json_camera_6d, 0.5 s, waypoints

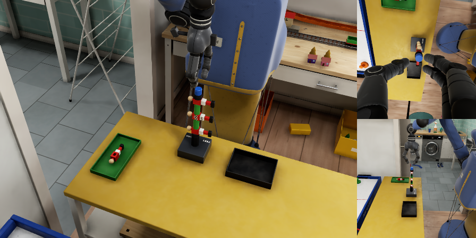R 58 -131 1196, -2 75 66, 34 -62 71, 32, tips 0 -28 176, 15 26 178, -15 26 178. Camera 1042, 2 -74 -67
{"arm": {"position": [0.058, -0.131, 1.196], "rotation": [-0.939, -0.242, 0.245, 0.343, -0.618, 0.707], "gripper": 0.032, "thumb": [0.000, -0.028, 0.176], "index": [0.015, 0.026, 0.178], "middle": [-0.015, 0.026, 0.178]}}

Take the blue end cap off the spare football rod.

{"arm": {"position": [0.057, -0.128, 1.199], "rotation": [-0.931, -0.262, 0.256, 0.365, -0.614, 0.700], "gripper": 0.033, "thumb": [0.000, -0.028, 0.176], "index": [0.015, 0.027, 0.178], "middle": [-0.015, 0.027, 0.178]}}
